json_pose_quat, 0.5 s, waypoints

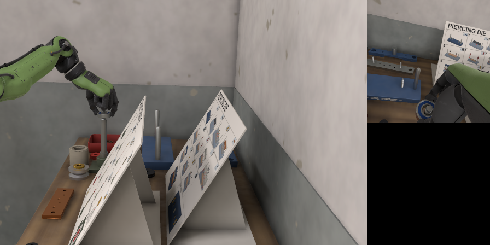R 480 -380 177, 32 11 -94, 34 -94 0, 21, tips 16 21 125, 15 70 125, 6 45 63, -10 43 56. Base. Camera -558 -1368 518, 80 54 -25, 57 -82 3
{"arm": {"position": [0.480, -0.380, 0.177], "rotation": [0.029, -0.970, -0.172, -0.171], "gripper": 0.021, "thumb": [0.016, 0.021, 0.125], "index": [0.015, 0.070, 0.125], "middle": [0.006, 0.045, 0.063], "ring": [-0.010, 0.043, 0.056]}, "base": [0.000, 0.000, 0.000]}

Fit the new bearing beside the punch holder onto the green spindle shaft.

{"arm": {"position": [0.480, -0.379, 0.100], "rotation": [0.044, -0.954, -0.242, -0.169], "gripper": 0.006, "thumb": [0.017, 0.037, 0.121], "index": [0.017, 0.055, 0.121], "ring": [-0.010, 0.042, 0.056]}}
